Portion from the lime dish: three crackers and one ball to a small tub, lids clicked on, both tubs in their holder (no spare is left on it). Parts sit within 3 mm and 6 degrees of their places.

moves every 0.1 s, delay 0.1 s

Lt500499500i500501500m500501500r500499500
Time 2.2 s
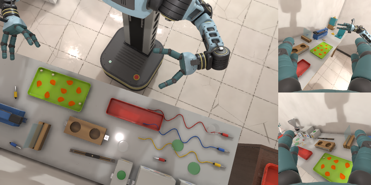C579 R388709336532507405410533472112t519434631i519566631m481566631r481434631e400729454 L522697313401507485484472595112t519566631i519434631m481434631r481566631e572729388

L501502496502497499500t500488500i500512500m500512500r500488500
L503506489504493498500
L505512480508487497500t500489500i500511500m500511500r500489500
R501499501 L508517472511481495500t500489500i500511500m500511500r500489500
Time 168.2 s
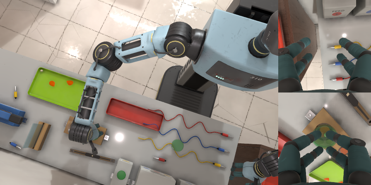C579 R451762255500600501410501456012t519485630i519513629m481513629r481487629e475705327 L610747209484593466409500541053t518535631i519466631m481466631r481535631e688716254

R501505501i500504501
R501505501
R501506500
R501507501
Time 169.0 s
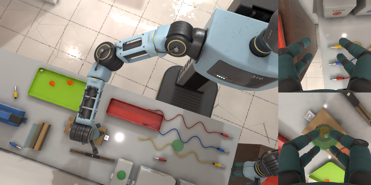C579 R451763255500600500410500456020t519482631i519518631m481518631r481482631e475706327 L610747209484593466409499541053t518535631i519466631m481466631r481535631e687716254

R500511501i500502501
Rt500498501m500501501
hold
hold
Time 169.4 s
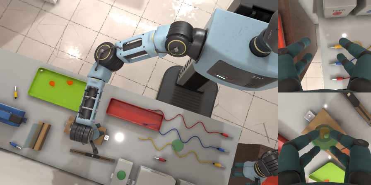C579 R451764255500600500410500456019t519482630i519518630m481518630r481483630e475706327 L610747209484593466409499541053t518535631i519466631m481466631r481535631e687716254

Rr500497501
R500508501i500503502
R500502501t500497502m500502502
R503494500500500500500t500487501i500513501m500512501r500487501
R511487500498500499500t499472500i500528500m500527500r500472500
R524480499495500498500t500472499i500527499m500527499r500479500
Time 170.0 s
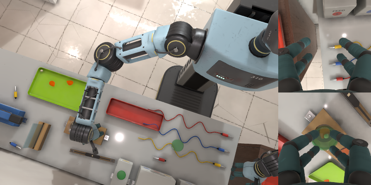C579 R451763255500600500410500456024t519480632i519519631m481519631r481480631e475706327 L610747209484593466409500541053t518535631i519466631m481466631r481535631e687717254

R544475497490499495500t500487499i500514499m500514499r500488499
R560476495487499493500t500500499i500503499m500503499
R572482493487499492500t500505500i500497500
R577490492487499492500t500504500m500498500e502501516
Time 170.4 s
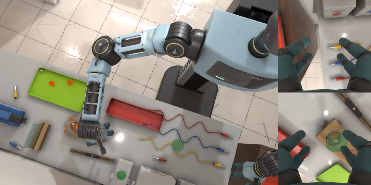C579 R467755253505599488411499455067t518458631i519541631m481541631r481461631e474704336 L610747209484593466409500541053t518535631i519466631m481466631r481535631e688716254

R579496491487499492500e504505512
R579498491488499493500
R580499491493499495500
R580499490499499498500
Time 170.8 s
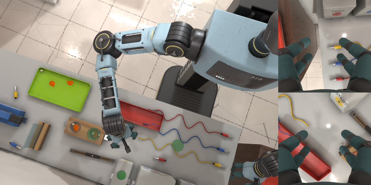C579 R491754249512596476411499454063t518461631i519539631m481540631r481461631e475705339 L610747209484593466409500541053t518535631i519466631m481466631r481535631e688716254

R581500489505499502500
R580502488509499504500
R579508488511498506500
R576517489512498506500
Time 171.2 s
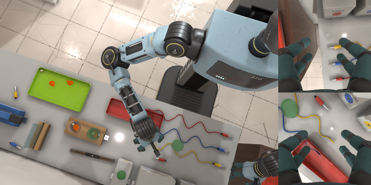C579 R519754246511597479411500454063t518461631i519539631m481540631r481461631e482718325 L610747209485593466409500541053t518535631i519466631m481466631r481535631e687716254

R570528491512499507500
R560535493511499506500
R545535495509499505500
R530528497506499503500
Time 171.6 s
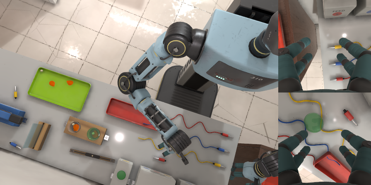C579 R544763242503600494412500452063t518461631i519539631m481540631r481461631e499727305 L610747209485593466409500541053t518535631i519466631m481466631r481535631e688716254

R515517499
R506507500501500500500
R501502501
hold
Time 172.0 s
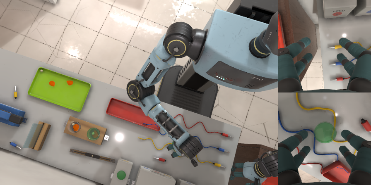C579 R552770241500600500412500452063t518461631i519539631m481540631r481461631e506729301 L610747209484593466409500541053t518535631i519466631m481466631r481535631e688716254

hold
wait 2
R499500502
hold
hold
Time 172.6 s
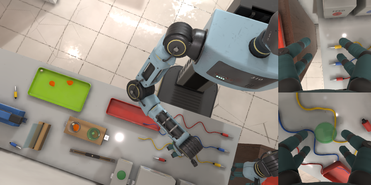C579 R552771241500600500412500452063t518461631i519539631m481540631r481461631e506729301 L610747209484593466409500541053t518535631i519466631m481466631r481535631e688716254

hold
R499509500
R498519499
R499522499
R499518500
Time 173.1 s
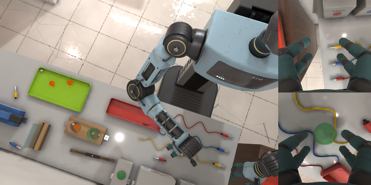C579 R551773241500600500412500452063t518461631i519539631m481540631r481461631e506730302 L610747209484593466409500541053t518535631i519466631m481466631r481535631e688716254

R500514501
R499512501
R500508501
hold
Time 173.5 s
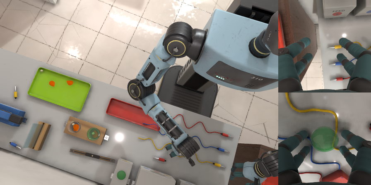C579 R551779241500600500412500452063t518461631i519539631m481540631r481461631e507731303 L610747209484593466409500541053t518535631i519466631m481466631r481535631e688716254

hold
Rm500499500
hold
Rt500506500i500494500m500494500r500506500
Rt500502500i500498500m500497500r500503500
R499500501499500500500t500505500i500492500m500492500r500508500
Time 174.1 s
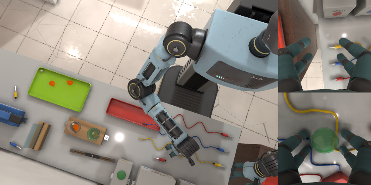C579 R551780241500600500412500452060t518463631i519539631m481538631r481462631e507731303 L610747209484593466409500541053t518535631i519466631m481466631r481535631e688716254

R499500501500500500500t500506499i500490499m500490499r500510499
Ri500490499
Rt500506499i500491499m500491499r500509499
Rt500506500i500492499m500492499r500508499
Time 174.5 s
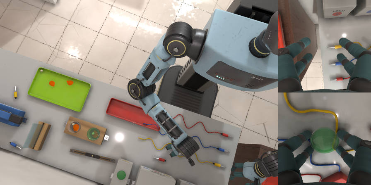C579 R551780241500600500412500452046t518469630i519531630m481531630r481469630e507731303 L610747209484593466409500541053t518535631i519466631m481466631r481535631e688716254

hold
Rr500508499
hold
Ri500492499
R500498501
R500495501
R500490501
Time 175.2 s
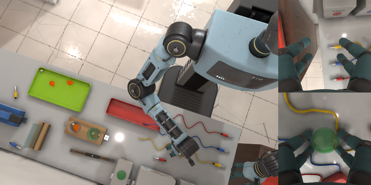C579 R551780241500600500412500452045t519470631i519531631m481530630r481470630e507731303 L610747209484593466409500541053t518535631i519466631m481466631r481535631e688716254

R500485501
R500483501e496495494
R500483501
R500488501
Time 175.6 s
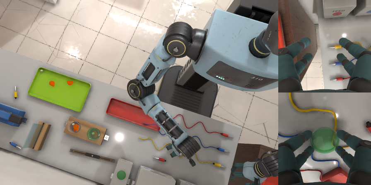C579 R551776241500600500412500452045t519470631i519531631m481530630r481470630e506730302 L610747209484593466409500541053t518535631i519466631m481466631r481535631e688716254

hold
hold
hold
R491490503498503500500
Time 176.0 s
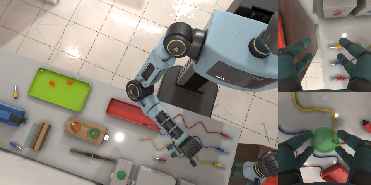C579 R551773241500600500412500452045t519470631i519531631m481530630r481470630e505729301 L610747209484593466409500541053t518535631i519466631m481466631r481535631e688716254

R480479505495507499500
R465467508491513498500
R453460511488517498500
R442462513486520498500
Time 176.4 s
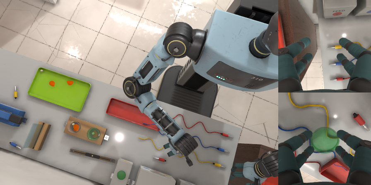C579 R546767242501600494409499458045t519470631i519531631m481530630r481470630e500728305 L610747209484593466409499541053t518535631i519466631m481466631r481535631e688716254

R434468515486521498500
R429478515486520498500
R426487516487519498500
R425494516487519498500e469460564
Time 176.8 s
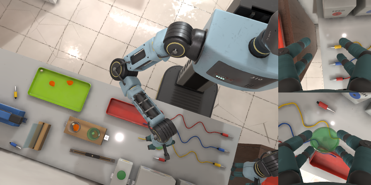C579 R524755246501597477402497483045t519470631i519531631m481530630r481470630e487723323 L610747209484593466409499541053t518535631i519466631m481466631r481535631e688716254

R425497516488519498500
R426498516490519499500
R426499515494519498500
R426499514501520497500
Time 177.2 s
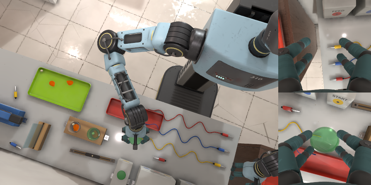C579 R497754251497593463400500506045t519470631i519531631m481530630r481470630e477707344 L610747209484593466409500541053t518535631i519466631m481466631r481535631e688716254

R426499513508521496500
R425499513512521495500
R425500514513521495500
R425502514514520495500
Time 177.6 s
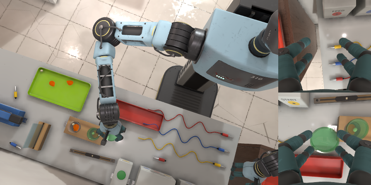C579 R467754256494596472406504533045t519470631i519531631m481530630r481470630e474699347 L610747209484593466409500541053t518535631i519466631m481466631r481535631e688716254

R427506515514521495500
R429511514514521494500
R434515512514521494500
R447515509512517495500
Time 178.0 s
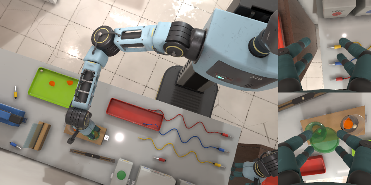C579 R440756261497599489418504557045t519470631i519531631m481530630r481470630e474703335 L610747209484593466409500541053t518535631i519466631m481466631r481535631e688716254

R463513506510513497500
R481507504507507499500
hold
hold
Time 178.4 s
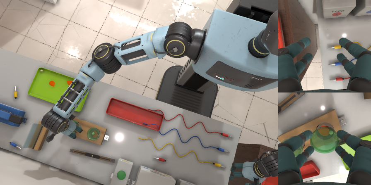C579 R427761264501600499427501569045t519470631i519531631m481530630r481470630e474704324 L610747209484593466409500541053t518535631i519466631m481466631r481535631e688716254

hold
hold
hold
hold
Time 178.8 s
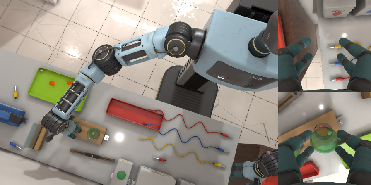C579 R427761264500600501427500569045t519470631i519531631m481530630r481470630e475704323 L610747209484593466409500541053t518535631i519466631m481466631r481535631e688716254

R502499500
R503499500
R503499500
hold
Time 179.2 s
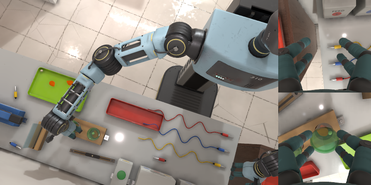C579 R427761263500600501427500569045t519470631i519531631m481530630r481470630e475704323 L610747209484593466409500541053t518535631i519466631m481466631r481535631e688716254

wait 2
R501501501
R501503501499500500500
R501505501
R501506501
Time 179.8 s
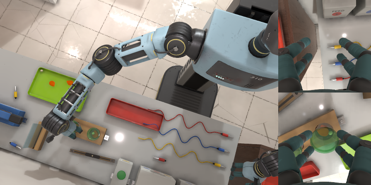C579 R427762263500600500427500569045t519470631i519531631m481530630r481470630e475704324 L610747209484593466409500541053t518535631i519466631m481466631r481535631e688716254

R501506501
R502506500
R501506500
R501506501
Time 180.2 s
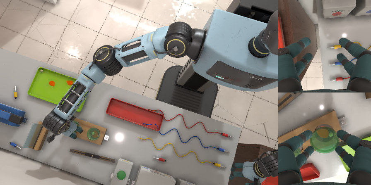C579 R427764263500600500427500569045t519470631i519531631m481530630r481470630e475705323 L610747209484593466409500541053t518535631i519466631m481466631r481535631e688716254

R501504501
R501499501
hold
hold
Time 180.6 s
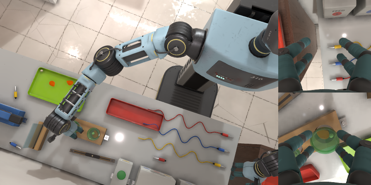C579 R427765263500600500427500569045t519470631i519530631m481530630r481470630e475705323 L610747209484593466409500541053t518535631i519466631m481466631r481535631e688716254

R501499501
hold
hold
R501499501
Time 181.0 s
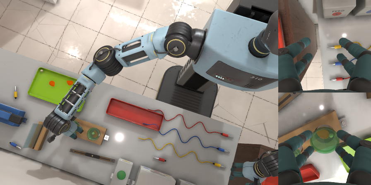C579 R427765263500600500427500569045t519470631i519530631m481530630r481470630e475705323 L610747209484593466409500541053t518535631i519466631m481466631r481535631e688716254

R501497501
R501494502
R501494502
hold
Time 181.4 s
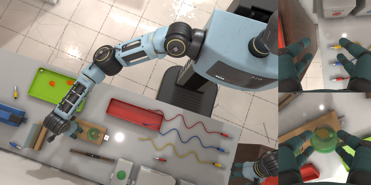C579 R427764264500600500427500569045t519470631i519530631m481530630r481470630e475705323 L610747209484593466409500541053t518535631i519466631m481466631r481535631e688716254

R501499501
R501501500
R501503500
R501504500
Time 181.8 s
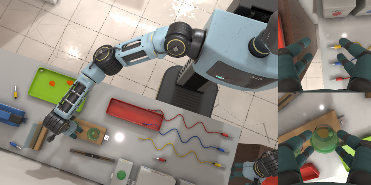C579 R427764264500600500427500569045t519470631i519530631m481530630r481470630e475705324 L610747209484593466409500541053t518535631i519466631m481466631r481535631e688716254

R501504501
R501503501
R502502501
R502501501
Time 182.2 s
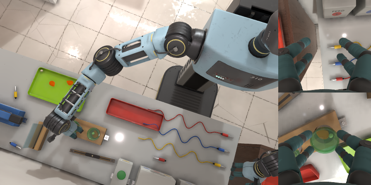C579 R427765263500600500427500569045t519470631i519530631m481530630r481470630e475706323 L610747209484593466409500541053t518535631i519466631m481466631r481535631e688716254

hold
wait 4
R500499502
hold
hold
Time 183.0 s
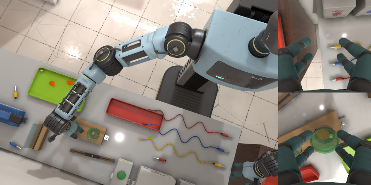C579 R427766264500600500427500569045t519470631i519530631m481530630r481470630e475706323 L610747209484593466409500541053t518535631i519466631m481466631r481535631e688716254

hold
Rt500504500i500495500m500495500r500506500
Rt500501500i500498500m500498500r500502500
Rt500499500i500501500m500501500r500499500
Rt500497500i500503500m500503500r500497500
hold
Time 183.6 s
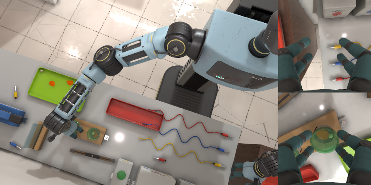C579 R427766264500600500427500569047t519469631i519531631m481531631r481469631e475706323 L610747209484593466409500541053t518535631i519466631m481466631r481535631e688716254

hold
hold
R502495501
R502491501
